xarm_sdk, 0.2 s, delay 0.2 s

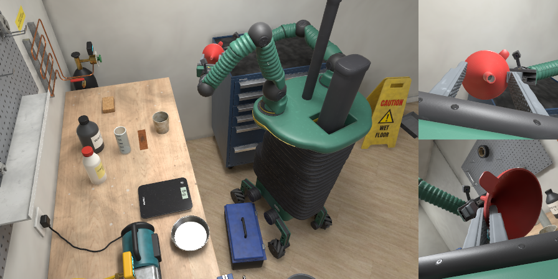R 395 275 308, -36 89 29, 83 45 -34, 7. L 364 355 335, 81 -58 -6, -58 -81 1, 70. Base. Camera -807 1045 1211, 59 -34 -73, -50 -87 0
right.set_servo_cartesian([395.4, 275.3, 308.0, -49.9, -63.6, -14.6])
right.set_gripper_position(56)
left.set_servo_cartesian([364.4, 355.5, 335.2, 172.4, -86.7, -28.0])
left.set_gripper_position(543)
base.move(0.0, 0.0, 0.0)

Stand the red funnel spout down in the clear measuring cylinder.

right.set_servo_cartesian([397.6, 273.6, 306.8, -49.8, -63.6, -14.7])
right.set_gripper_position(0)
left.set_servo_cartesian([360.3, 358.5, 335.4, 172.6, -86.7, -28.3])
